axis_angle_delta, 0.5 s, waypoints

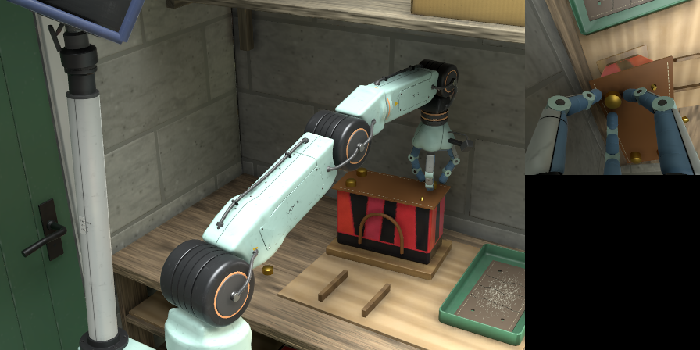R 686 -99 209, 4 0 -100, -73 69 -3, 37, tips 0 -26 147, 23 13 147, -23 13 146. Base. Camera -788 -693 990, 73 53 -44, 57 -82 -5

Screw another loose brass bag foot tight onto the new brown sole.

position: 0.0 0.0 -0.5; rotation: -0.04 0.00 1.00 23.8; thumb: 0.0 0.0 0.0; index: 0.0 0.0 0.0; middle: 0.0 0.0 0.0
